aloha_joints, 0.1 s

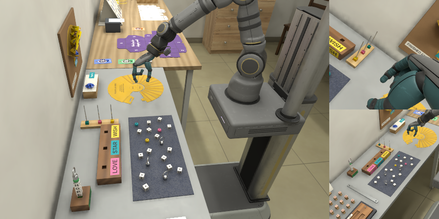R joints 32 13 11 118 52 28 -61, 485 -72 145, -1 24 -97, 100 1 -1, 21, tips 13 16 104, 13 63 105, 5 37 62. Torso joints 538. Camera 546 812 665, -15 -78 -60, -99 15 5
[0.562, 0.226, 0.188, 2.064, 0.908, 0.488, -1.059, 0.26, 0.013, 0.016, 0.104, 0.013, 0.063, 0.105, 0.005, 0.037, 0.062, 0.538]

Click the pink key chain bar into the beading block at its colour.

[0.486, 0.478, 0.227, 1.863, 0.948, 0.407, -1.030, 0.27, 0.013, 0.016, 0.104, 0.012, 0.063, 0.105, 0.004, 0.036, 0.062, 0.538]
